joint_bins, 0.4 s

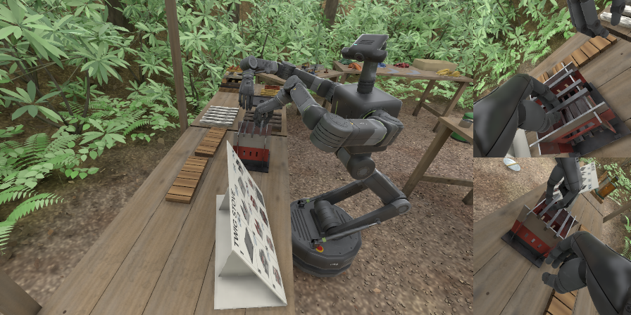R joints 113 41 -91 78 127 -77 -48, 538 -154 218, -1 0 -100, 8 100 0, 15, tips 15 32 125, 21 62 126, 5 61 125, -12 62 121, -28 64 109. L joints 109 30 -82 113 66 -86 71, 491 34 206, 6 -1 -100, -97 22 -6, 3, tips 15 -39 124, 23 -57 125, 7 -56 125, -10 -43 56, -22 -42 51. Torso joints 207. Base. Camera 653 953 644, -4 -83 -56, -100 3 4

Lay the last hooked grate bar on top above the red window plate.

128 128 128 128 128 128 128 39 128 128 128 128 128 128 128 128 128 128 128 128 128 128 128 123 129 125 131 122 130 130 0 128 128 128 128 128 128 128 128 128 128 128 128 128 128 128 128 128 128 128
